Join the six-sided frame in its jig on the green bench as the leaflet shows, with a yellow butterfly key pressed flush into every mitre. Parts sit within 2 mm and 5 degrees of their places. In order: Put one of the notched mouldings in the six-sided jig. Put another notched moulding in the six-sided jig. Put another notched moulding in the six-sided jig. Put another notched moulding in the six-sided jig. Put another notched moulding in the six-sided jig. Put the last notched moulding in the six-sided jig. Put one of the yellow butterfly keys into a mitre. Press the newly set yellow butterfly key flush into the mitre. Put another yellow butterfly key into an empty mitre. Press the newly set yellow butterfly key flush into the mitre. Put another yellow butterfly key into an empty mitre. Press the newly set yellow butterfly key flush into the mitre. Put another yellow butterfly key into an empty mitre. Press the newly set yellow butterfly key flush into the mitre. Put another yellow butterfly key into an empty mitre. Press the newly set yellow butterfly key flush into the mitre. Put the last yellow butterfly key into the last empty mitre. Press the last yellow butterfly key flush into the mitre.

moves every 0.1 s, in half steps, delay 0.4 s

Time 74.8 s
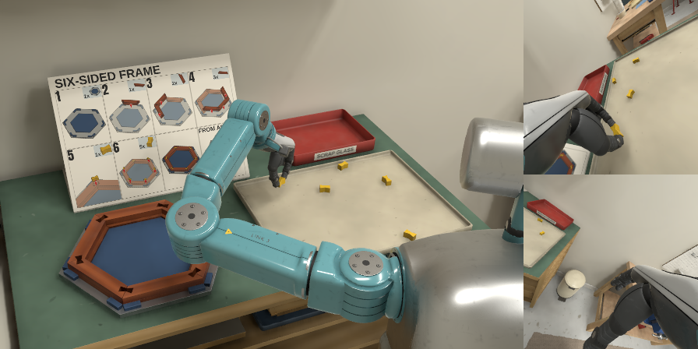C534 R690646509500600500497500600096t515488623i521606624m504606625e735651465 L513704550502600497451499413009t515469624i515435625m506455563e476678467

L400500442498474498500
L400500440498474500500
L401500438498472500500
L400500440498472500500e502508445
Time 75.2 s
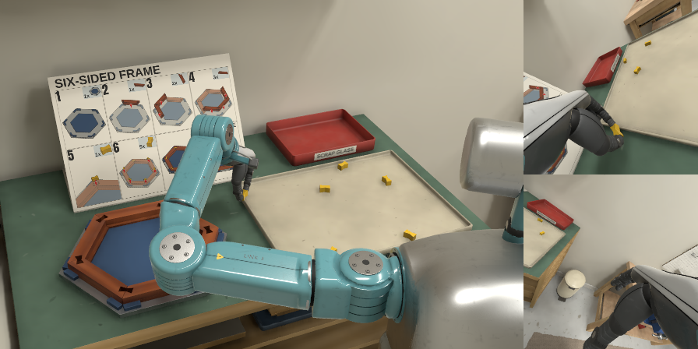C534 R690646509500600500497500600096t515488623i521606624m504606625e735651466 L495704538504600496467498406009t515469624i515435625m506455563e473679454

L400500440498474498500
L402500440498474498500
L402500440498472500500
L402500440498472500500
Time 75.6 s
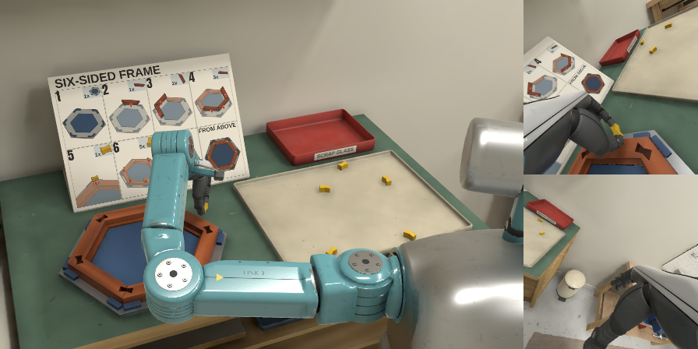C534 R690646509500600500497500600096t515488623i521606624m504606625e735651465 L474704525506600496486497401009t515469624i515435625m506455563e473679438

L400500440498474500500
L401500438498474500500e503502486
L402502440498474500500e501504496
L408504443498474498500e499502504
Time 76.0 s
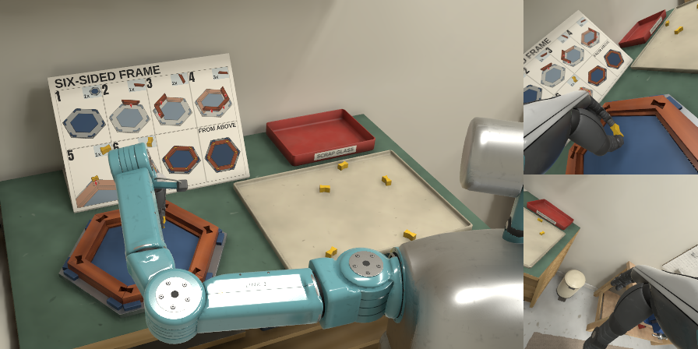C534 R690646509500600500497500600096t515488623i521606624m504606625e735651465 L454704512508600497506497400009t515469624i515435625m506455563e474680429

L418506452500476500500
L433508459500482500500
L451508471498486500500
L469506481
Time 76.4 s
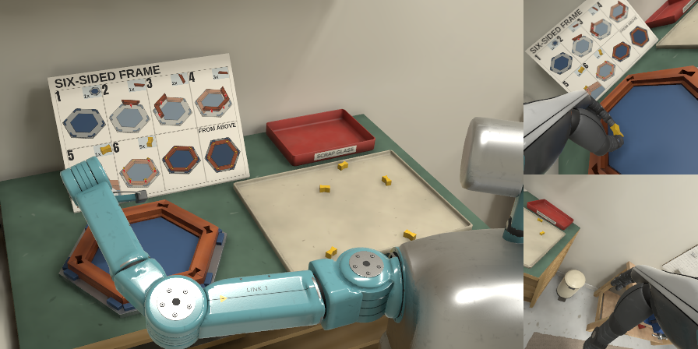C534 R690646509500600500497500600096t515488623i521606624m504606625e735651465 L433704499511599498525495403009t515469624i515435625m506455563e474681426

L484504490500496502500
L493502496
hold
hold
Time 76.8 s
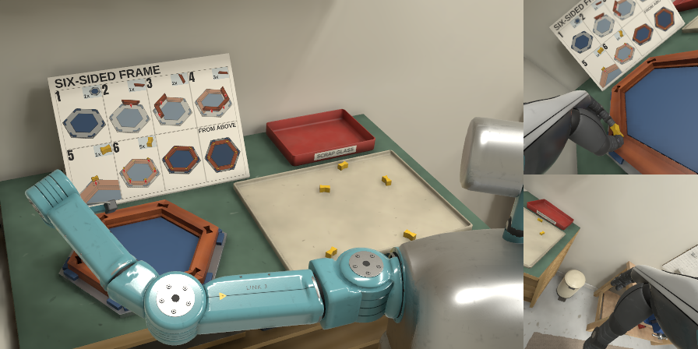C534 R690646509500600500497500600096t515488623i521606624m504606625e735651465 L420706491512599499537495407009t515469624i515435625m506455563e474680428

hold
hold
hold
hold
L500504498498498500500
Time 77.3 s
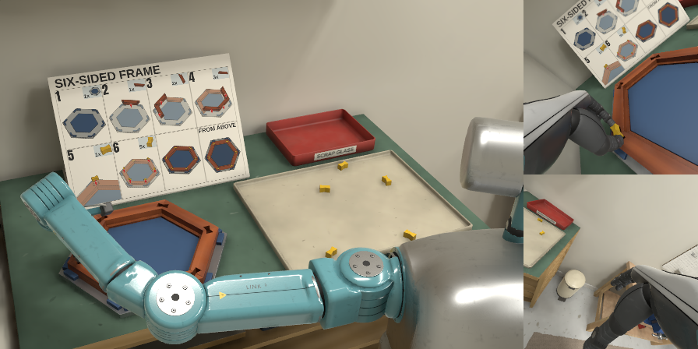C534 R690646509500600500497500600096t515488623i521606624m504606625e735651465 L419706491511599499537495407009t515469624i515435625m506455563e474680428

L500508498498496498500
L500508500
L498506500
L496504501
L495502503500500502500
L500502502500500508500
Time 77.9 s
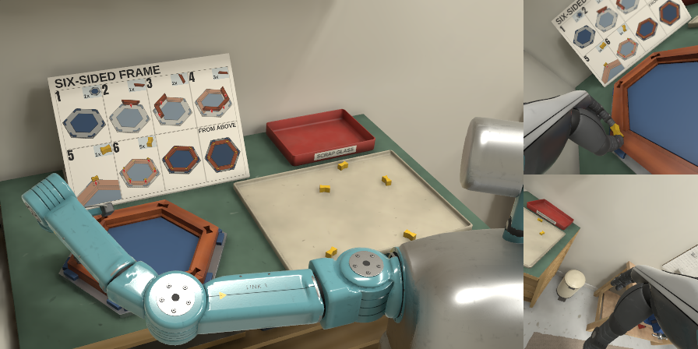C534 R690646509500600500497500600096t515488623i521606624m504606625e735651465 L419707490512599499539494408009t515469624i515435625m506455563e474680428

L504502501501500515500
L505502497501500516500
L504504499501500513500
L504504501501500506500
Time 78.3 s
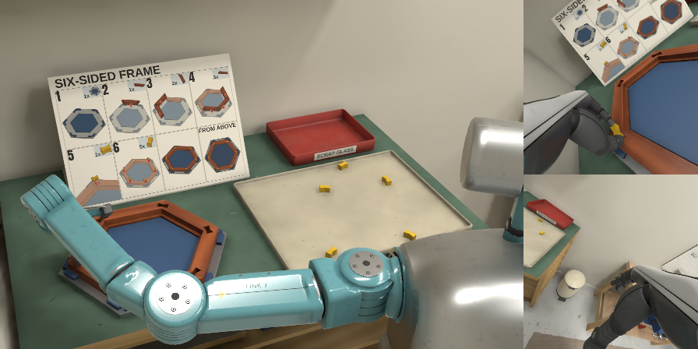C534 R690646509500600500497500600096t515488623i521606624m504606625e735651465 L418708491511599499539494408009t515469624i515435625m506455563e474680428

hold
hold
Lt500492498i501508498
Lt500497499i500503499
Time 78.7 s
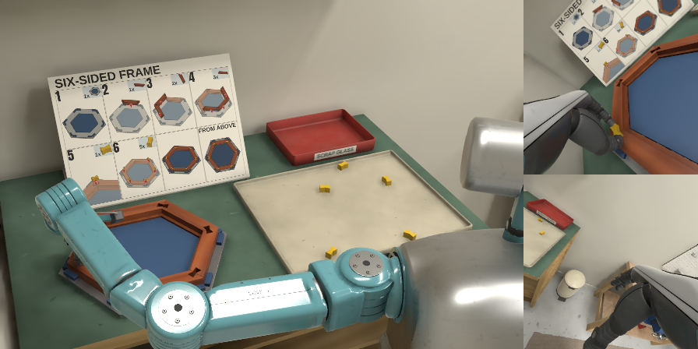C534 R690646509500600500497500600096t515488623i521606624m504606625e735651465 L419709491501600499539499408009t515469624i515435625m506455563e475681422

Lt500501500i500499500
Lt500501500
L500500500t500502500i500498500
Lt500502500i500497500
Lt500503500i500496500
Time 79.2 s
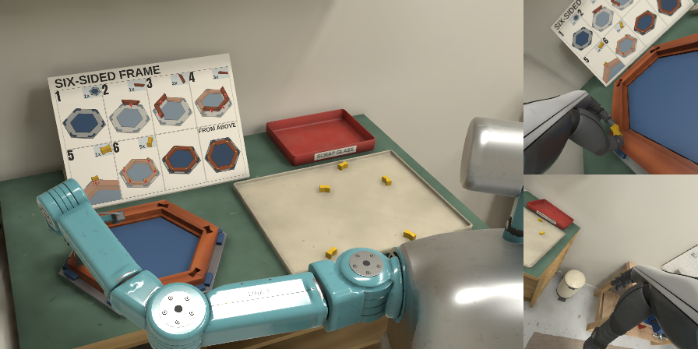C534 R690646509500600500497500600096t515488623i521606624m504606625e735651465 L419709491501600499539499408010t515470624i515435625m506455563e475681422

hold
hold
hold
Li500499500
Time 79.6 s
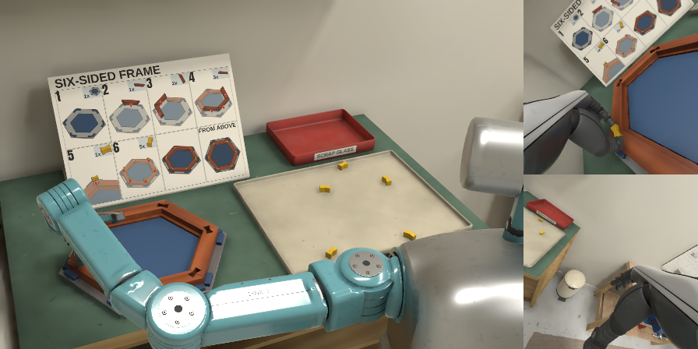C534 R690646509500600500497500600096t515488623i521606624m504606625e735651465 L419709491501600499539499408014t515473624i515433625m506455563e475681422

Lt501500500
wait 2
L500496498
L503492495
L507494485t500501500i500501500m500501504
L509498475502500502500m500500506
L509502475m500500506
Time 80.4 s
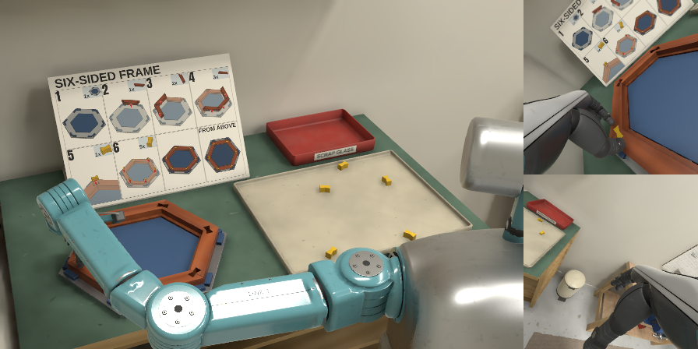C534 R690646509500600500497500600096t515488623i521606624m504606625e735651465 L419709491501600499539499408017t515474624i515430625m506455563e475681422

L508508483t500501500m500500503
L504510493m500500502
L500510498m500500502
L500508500m500500502
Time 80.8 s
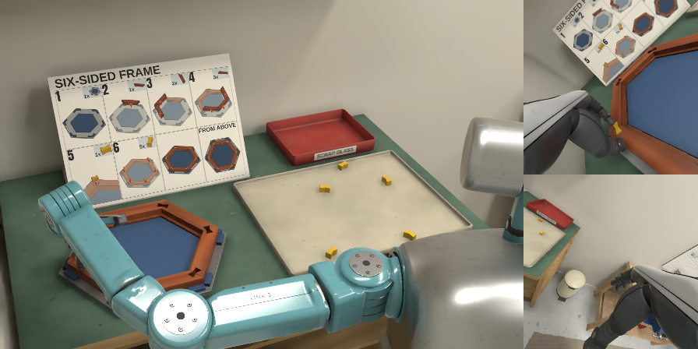C534 R690646509500600500497500600096t515488623i521606624m504606625e735651465 L420708487500600500539500408017t515475624i515430625m506456568e476681419

Li500500501m500500502
Lm500500502
Li500499501m500500502
hold
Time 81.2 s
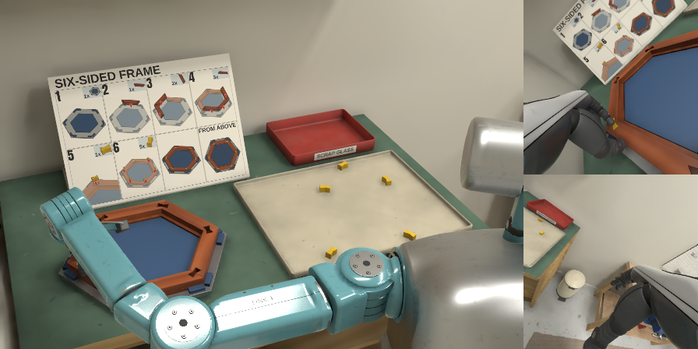C534 R690646509500600500497500600096t515488623i521606624m504606625e735651465 L421709486499600500539501408018t515476624i515431625m506456571e478682416

L500504500m500500501
L502496500
L509486506
L521476517500504500500m500500501
L539476529500510500500
L558482543500516500500e496504509
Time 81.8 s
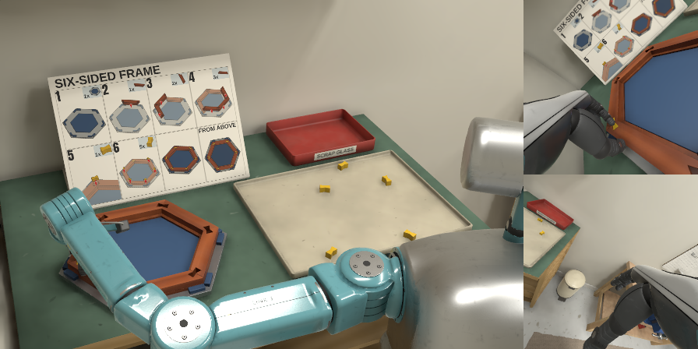C534 R690646509500600500497500600096t515488623i521606624m504606625e735651465 L421709486500600501539501408018t515476624i515430626m506456573e478682416

L574492555500520498500
L585498561500524498500
L589500564500524500500
L589500564500524500500
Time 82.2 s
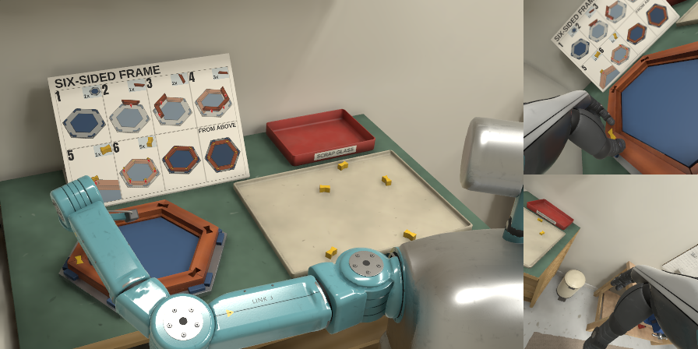C534 R690646509500600500497500600096t515488623i521606624m504606625e735651465 L427704490500600500535500406018t515476624i515430626m506456574e477681416

L587500564500524498500
L589500564500524498500
L589500564500524500500
L589500564500524500500
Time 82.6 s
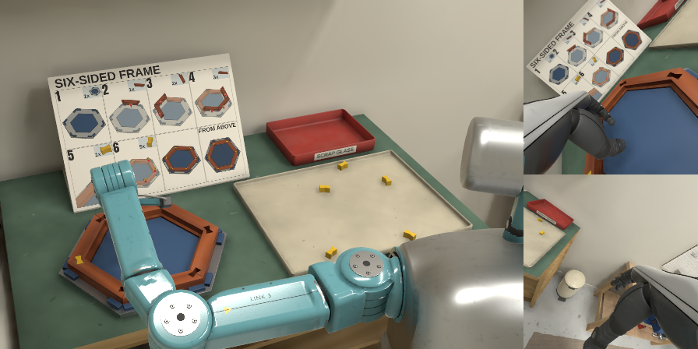C534 R690646509500600500497500600096t515488623i521606624m504606625e735651465 L445704503499600500519500402018t515476624i515430626m506456574e476681419

L589500564500524498500
L589500564500524498500
L589500564500524500500
L589500564500524500500
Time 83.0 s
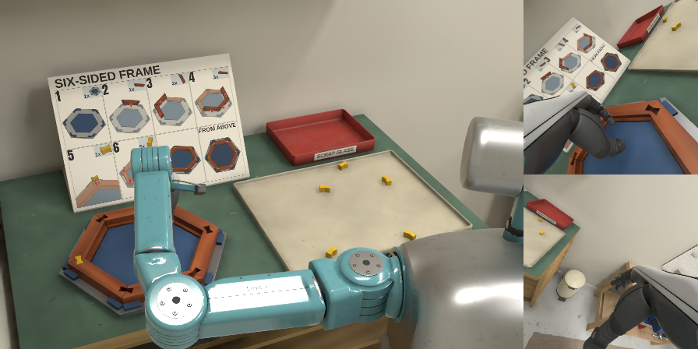C534 R690646509500600500497500600096t515488623i521606624m504606625e735651465 L463704517499600500501500400018t515476624i515430626m506456574e474680426

L589500564500524498500
L589500564500524498500
L589500564502524500500
L589500564502524500500
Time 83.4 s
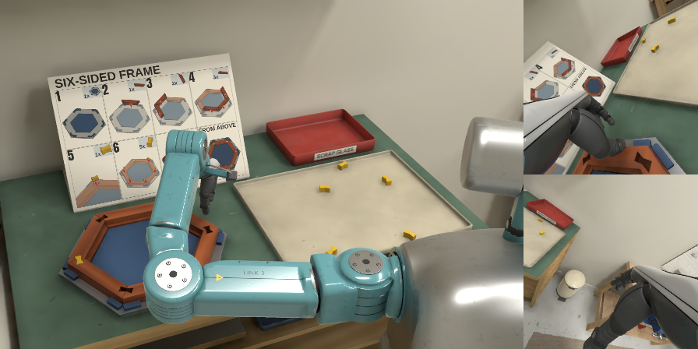C534 R690646509500600500497500600096t515488623i521606624m504606625e735651465 L482704530500600500484500401018t515476624i515430626m506456574e473679438

L587500564500522500500e519492584
L587500564500522500500e525488583
L589498564502524500500e531492584
L589500564502524498500e537494584
